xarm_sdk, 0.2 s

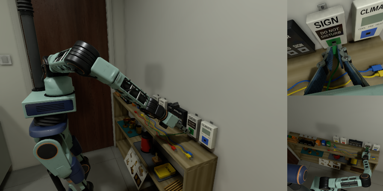R 636 -314 79, 79 0 -61, 0 -100 1, 14. Base. Camera 113 -924 501, 39 88 -28, 91 -41 0
arm.set_servo_cartesian([636.0, -314.5, 78.9, 179.5, -52.0, 0.7])
arm.set_gripper_position(88)
base.move(0.0, 0.0, 0.0)

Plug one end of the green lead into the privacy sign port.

arm.set_servo_cartesian([646.9, -314.3, 79.3, 179.5, -52.2, 0.5])
arm.set_gripper_position(0)
base.move(-0.1, 0.0, 0.0)
